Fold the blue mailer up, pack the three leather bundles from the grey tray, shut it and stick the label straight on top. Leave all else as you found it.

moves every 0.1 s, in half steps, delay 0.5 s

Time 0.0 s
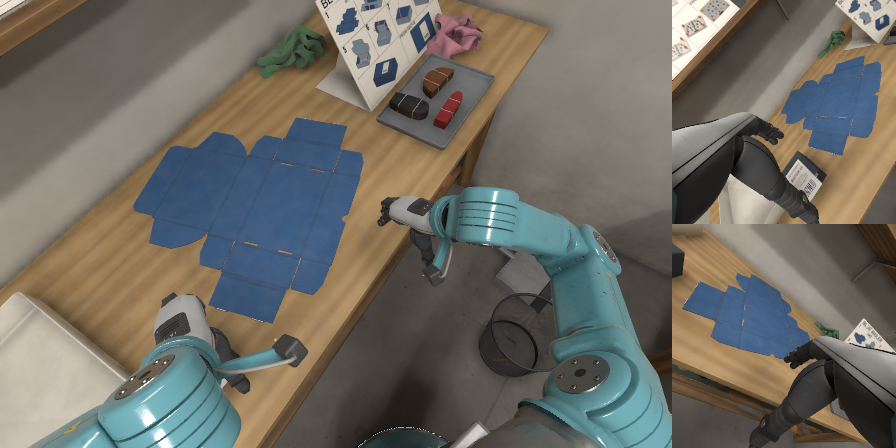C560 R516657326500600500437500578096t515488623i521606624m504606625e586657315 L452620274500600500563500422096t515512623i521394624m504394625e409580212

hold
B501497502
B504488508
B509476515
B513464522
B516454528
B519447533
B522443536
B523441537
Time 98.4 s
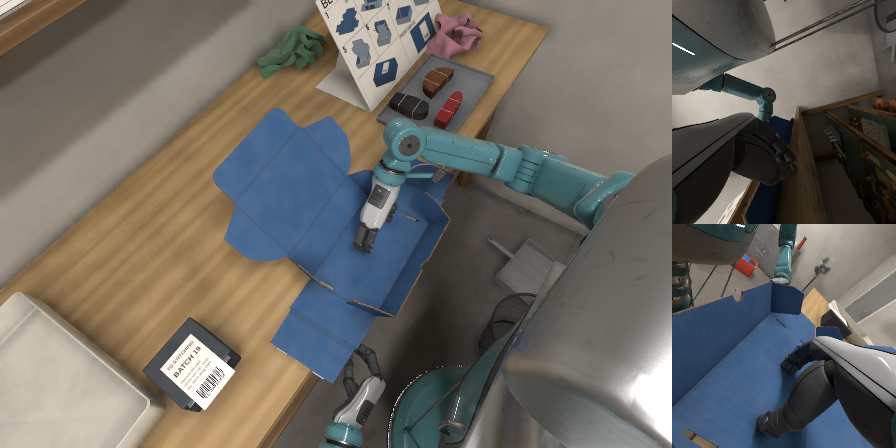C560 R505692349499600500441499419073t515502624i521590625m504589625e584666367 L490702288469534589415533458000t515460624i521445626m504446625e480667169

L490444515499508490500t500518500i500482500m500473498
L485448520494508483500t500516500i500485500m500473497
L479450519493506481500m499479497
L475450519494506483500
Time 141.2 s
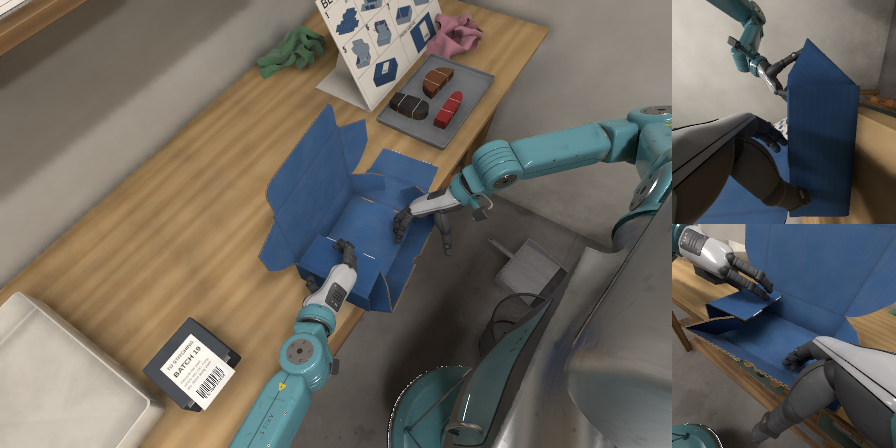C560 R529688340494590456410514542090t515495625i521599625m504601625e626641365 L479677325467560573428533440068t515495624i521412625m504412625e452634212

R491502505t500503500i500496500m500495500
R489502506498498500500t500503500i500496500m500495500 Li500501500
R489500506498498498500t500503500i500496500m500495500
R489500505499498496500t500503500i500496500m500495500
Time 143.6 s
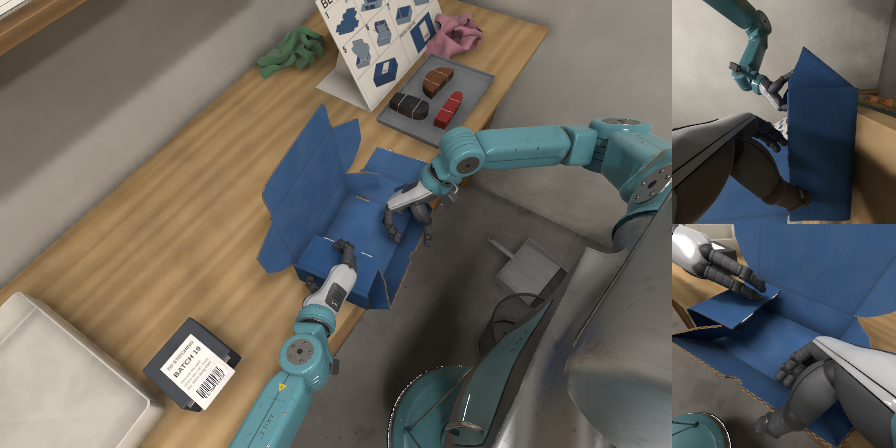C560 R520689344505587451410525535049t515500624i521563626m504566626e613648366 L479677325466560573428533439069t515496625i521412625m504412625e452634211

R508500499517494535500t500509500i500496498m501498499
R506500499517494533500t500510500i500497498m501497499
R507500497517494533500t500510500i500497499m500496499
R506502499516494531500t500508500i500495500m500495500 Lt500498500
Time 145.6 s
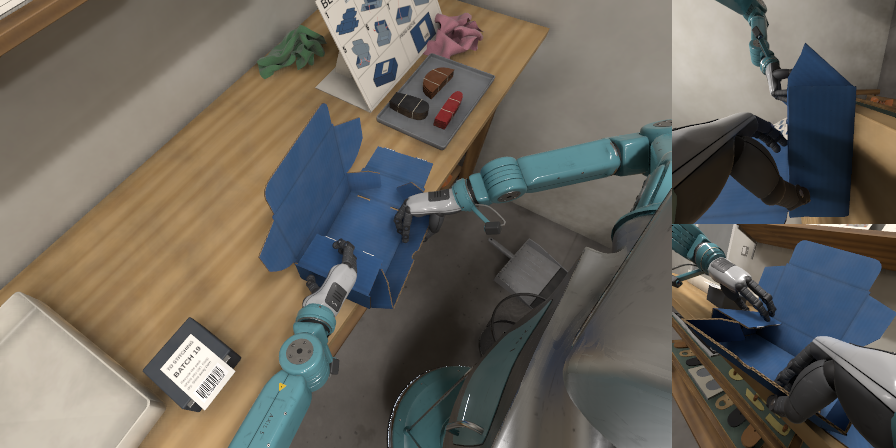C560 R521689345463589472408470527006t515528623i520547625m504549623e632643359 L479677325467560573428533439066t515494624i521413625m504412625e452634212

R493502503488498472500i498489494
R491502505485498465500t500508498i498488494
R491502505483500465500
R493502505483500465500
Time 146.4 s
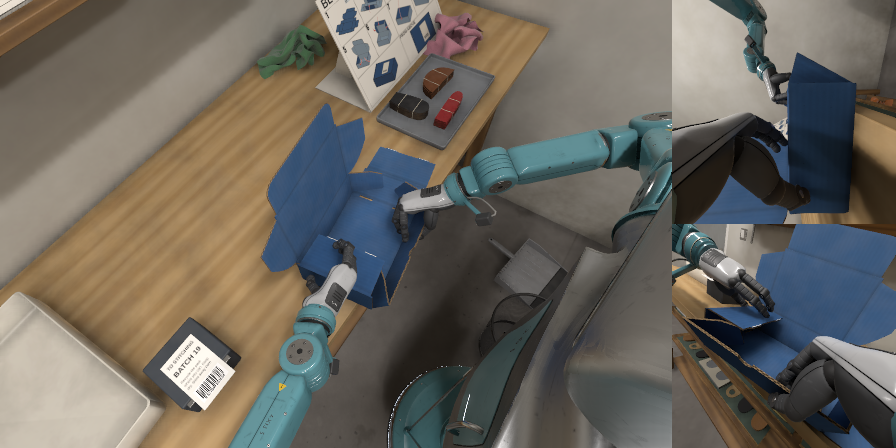C560 R520689345479591465405489529000t515530623i521544624m505545623e624642364 L479677325467560573428533440067t515494624i521412626m504412625e452634211

R489502505484500467500
R493500503491500480500t500510498m500495498
Li500502500
hold
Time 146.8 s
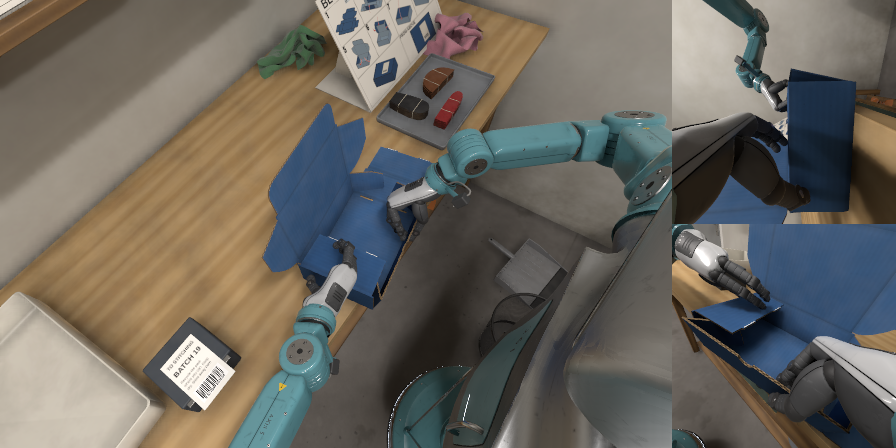C560 R518689346501589454406516529000t515530623i520544623m505545623e612646368 L479677325467560573428533440067t515494624i521411626m504412625e452634211

hold
L497498506500492500500t500497500i500506501m500503500
L496494512498482502500t500492500i500511501m500508500
L496494516498478502500t500488500i500513500m500512500
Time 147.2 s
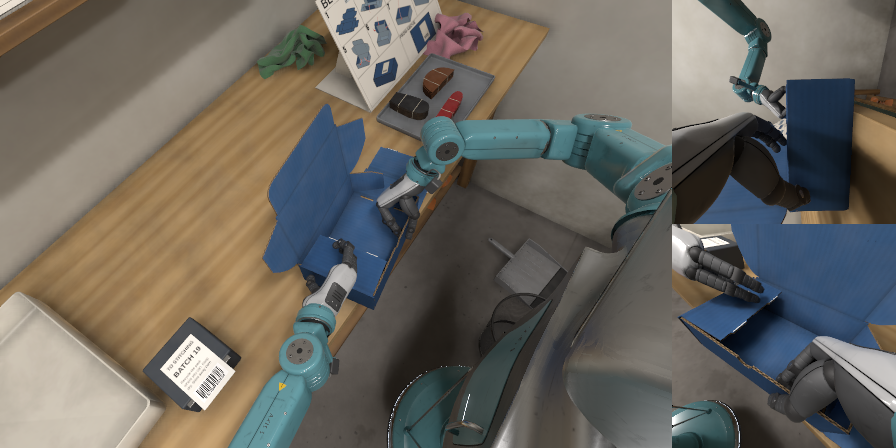C560 R517689347516583446410534527000t515529623i520544623m504545623e604647369 L479677325467560573428533439067t515494624i521411625m504412625e452634212

L496494516498478502500t500501500i500511500m500512500
L501500508492478503500t500502500i500512500m500512500
L506506503484480502500t500493500i500502500m500499500
Rt501511498i499490495m501495497 L506514499476480499500t501478498i500508498m500500499
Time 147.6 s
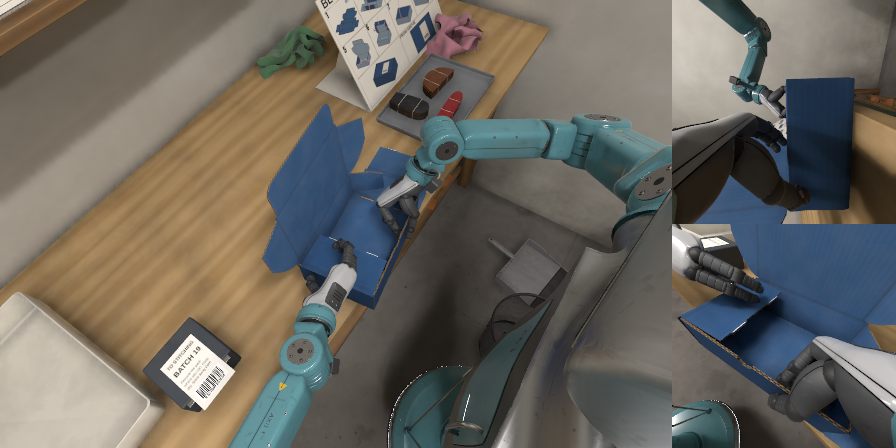C560 R517689347515583447410534527000t515529623i520544623m504545623e605647369 L479677325464560571430533437064t515493624i521414625m504414625e452634213

L505518497473480494500t502464493i500517495m500506497e495466548
L505520495471482488500t503465492i500520494m501509497e498464544
L507522497472486484500t505467491i500519495m501511498
L506524499473490480500t508470491i500515496m500509499
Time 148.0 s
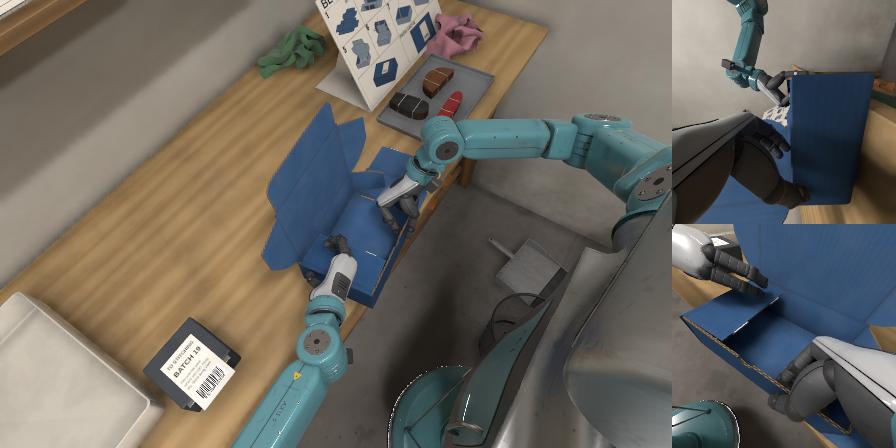C560 R517689347515583447410534527000t515529623i520544623m504544623e605647369 L478676327452563562441529425051t515493624i521427626m504429625e452633219

L506528499473492478500i499513496m500507499
L506530501475496476500t511478494i499509498m500503500
Rt502512497i499491495m500494496 L507532505479498475500t510487497i500501500m500498501
L506538503485500478500t507493499i501499501m500496502
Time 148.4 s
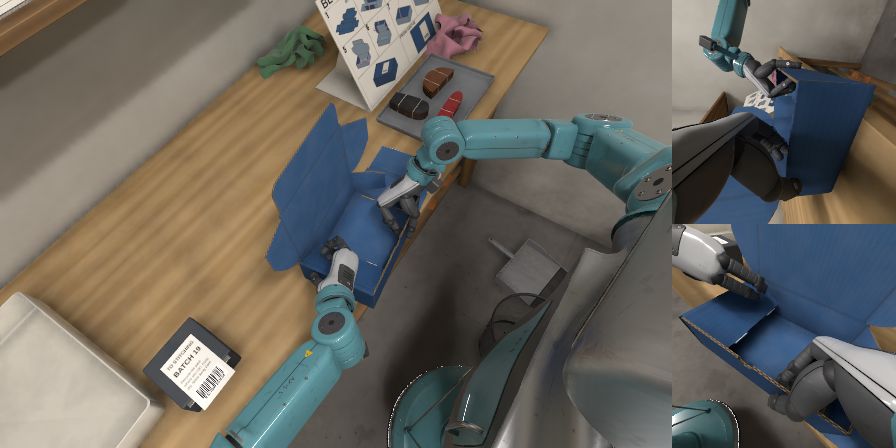C560 R518689347515583447410534527000t514528623i520543623m505544623e605647369 L477680325448575541454516413026t510477623i521437623m504434622e451626227

L502536500490500482500t505497500i501498501m500495502
R496500497499498496500t503512497i499492496m502495497 L500532498t503499501i500498501m500496502
L500526498t502501500i500499500m500497501
L498518498t501501500i500499500m500497500
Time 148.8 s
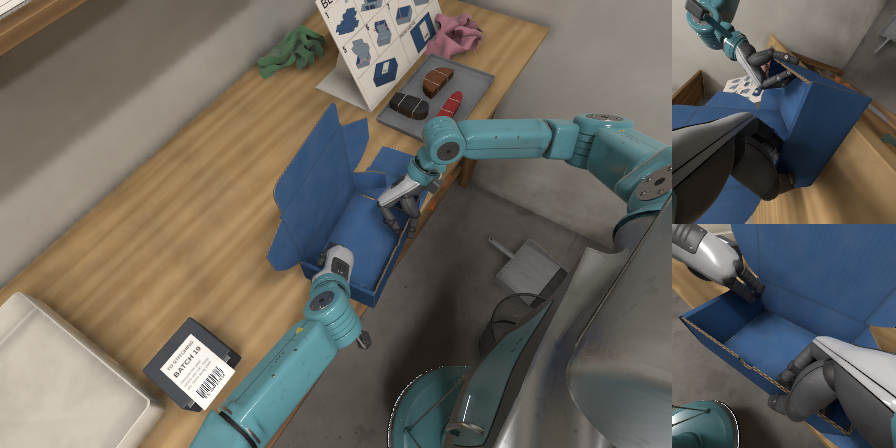C560 R518689347515584447410533527000t514528623i520543623m505544623e605647368 L477683324458587524460506408014t509471622i520443622m505441622e451620232

Rt501511498i501491496m499492495 Lt501501500i500499500m500498500
Ri501493497 Li500501500
Ri501491496 Lt500497500i500504499m500501500
Rm501494496 Lt503490498i500507498m500503499
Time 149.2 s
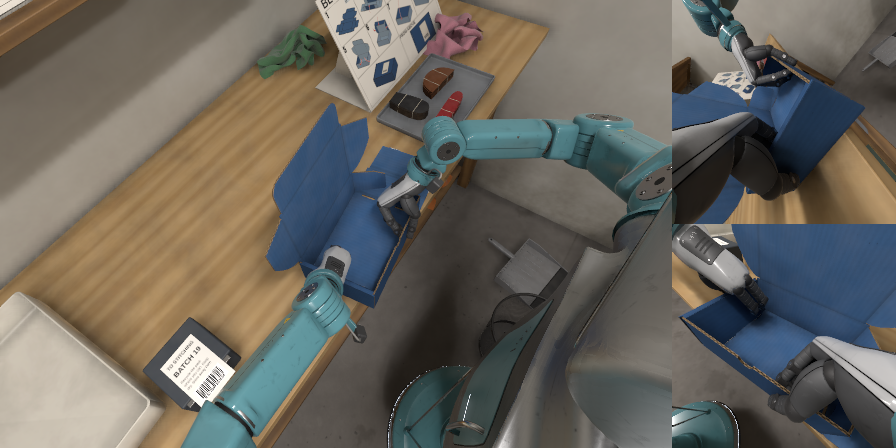C560 R518689347515583447410533527000t515529623i519544623m506544623e605647368 L478689324466592519461505408025t512475624i521436625m504435624e452621233

Lt504480495i500514496m500506498
Rt502512497i500493496m501495497 L498504498t505472491i500518494m500509497
L499504496t504473491i499518494
L499502496t504472490i499520493m500509497
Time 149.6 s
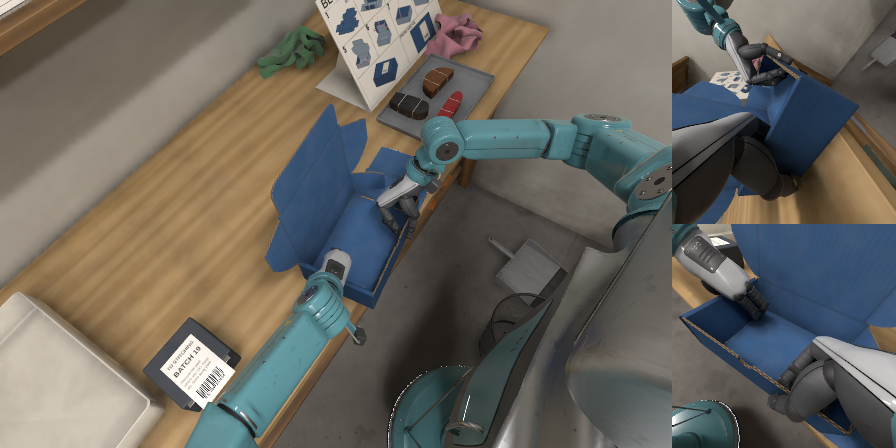C560 R517689347515583447410534527000t514528623i518543623m504544623e605647368 L478691324466592519461505408028t513477624i521434625m504433624e452622232

Ri501492496 L499502496i499520493m500509497
L499502496t504473490m500509497
Rt501512497i501493497 L499502496t503473490i499518494m500509498
Ri500496498 L499500496
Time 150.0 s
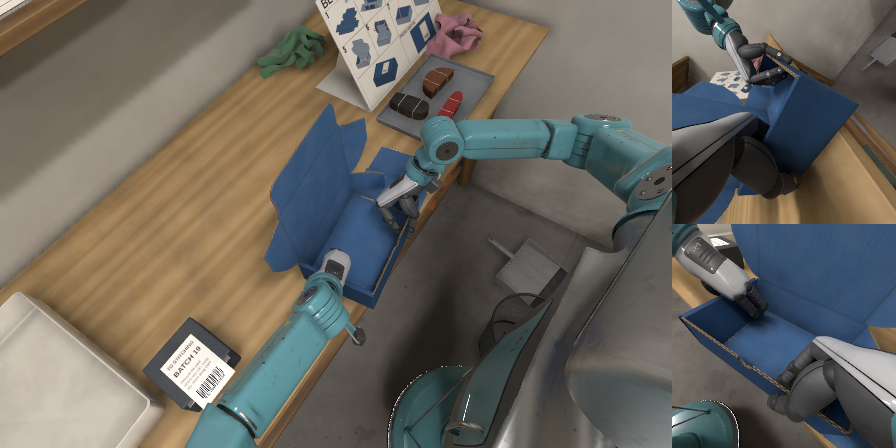C560 R517689347515583447410533527000t515528623i519542622m503544622e605647368 L477691323466592519461505408022t514473623i521436624m504436624e452622232

L500498498t503475490i499516494m501508498
Ri501493497 L502496500t503478491i499514494m501507498
Ri499495498 L502496500t503477491i499515494m501508498
L500494500
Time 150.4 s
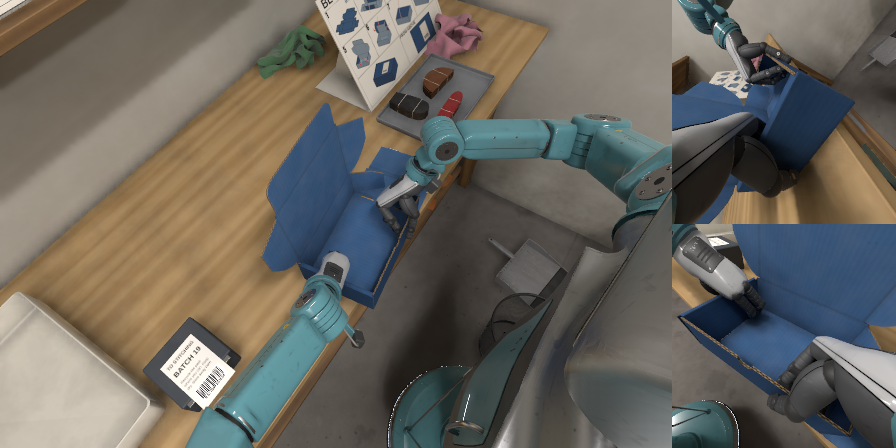C560 R517689347515584447410534527000t515528623i520542622m503543622e605647368 L477691322466592519462505408012t514468622i521442623m504441623e451622231

Ri501492497 Lt503475490i499516494m500509497
L500496500t503474489i499517493m500510496
Rt500512498i500494497
hold
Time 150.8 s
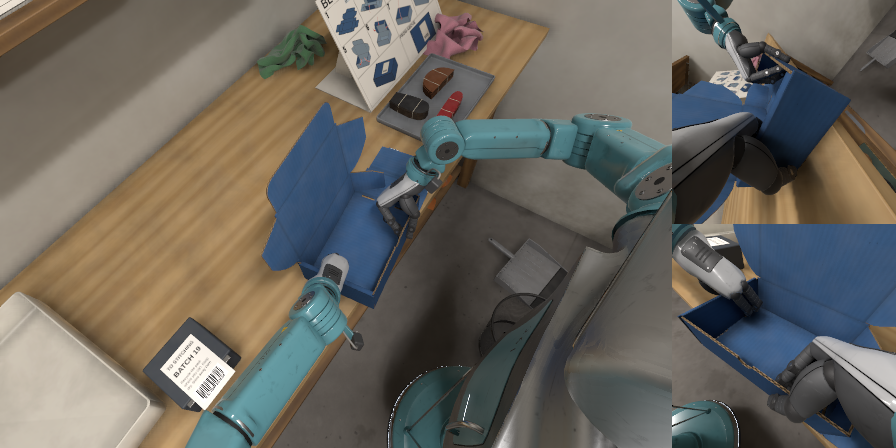C560 R517689347515583447410534527000t515528623i519543623m503544622e605647369 L477691322467592519461505408004t514464622i520446623m505444623e451622230

Lt503479492i499513495m500507497
R500502500
L500498500500500502500t503476490i499514493m500508496
L502500500506500513500t502479492i500513494m500507496
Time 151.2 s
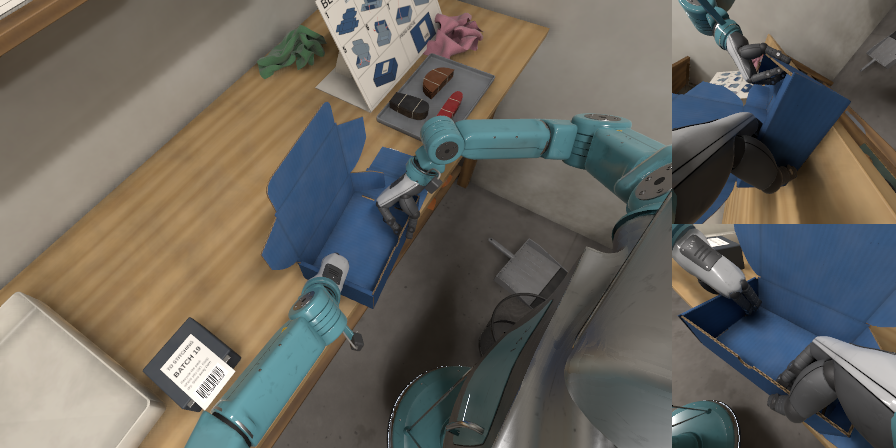C560 R517689347515583447410534527000t515528623i520543623m503544622e605647369 L477690322467592519461505408004t513464623i519447624m505445624e451622230

L504500501514500528500t501486496i500508497m500505498
L506500501517500535500t501487496i500507497e508536499
L504498501517500537500t501488496i500506498m499504498
L504500501517502537500i500505498
L506500501517502533500t501486496i499506498m500504498
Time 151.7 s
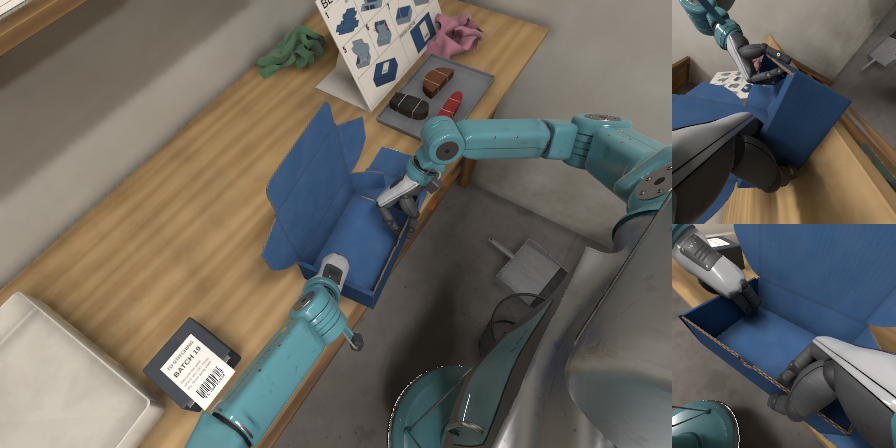C560 R517688347515583447410534527000t514528623i520543623m503544623e605647369 L477690322465592519461505408004t514465623i521447624m505445625e451623230

Rm502493496 L504506501513500522500t499488496i500505498m500503498
L502516500t497486495
L502528498t497483494i500505498
L502534498501502506500t501482494i499508497m501503499
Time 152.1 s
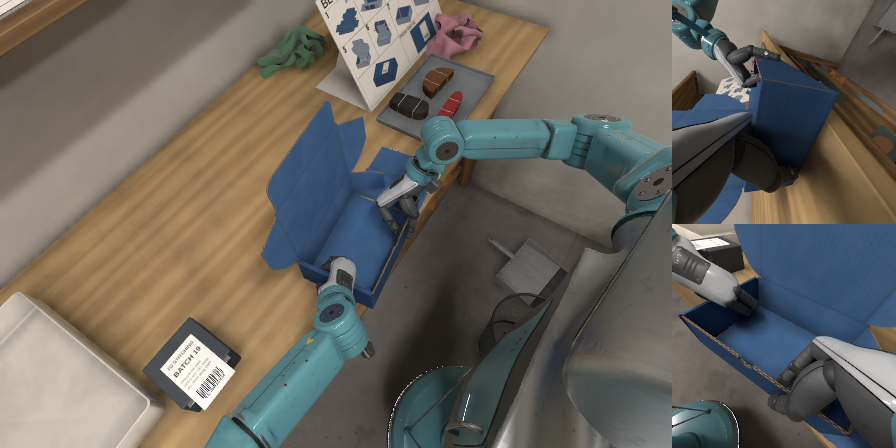C560 R517688347515583447410534527000t514529623i520544623m503544623e605647369 L477690322444578529460506409005t514466624i521447624m504445625e453631230

L500534498
hold
hold
L499536496t502482494
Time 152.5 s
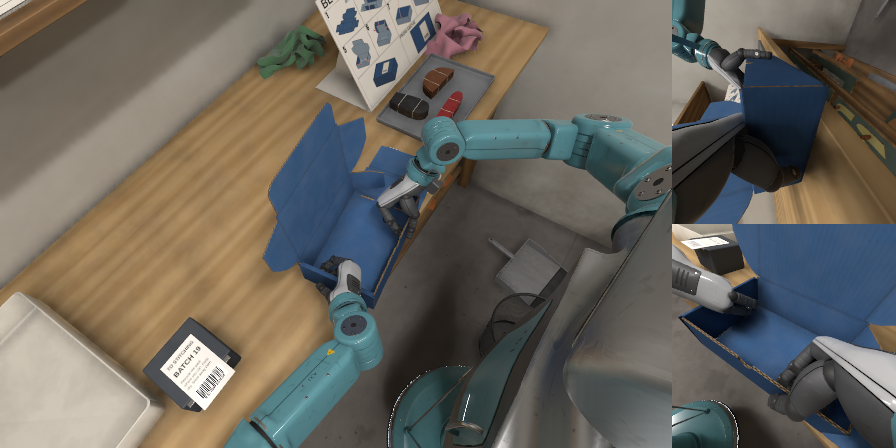C560 R518689347515584448410533527000t514529623i520544623m504545623e605647369 L477689322437570534460508409005t516468624i521448624m504446624e455634229

L499540496
hold
hold
hold
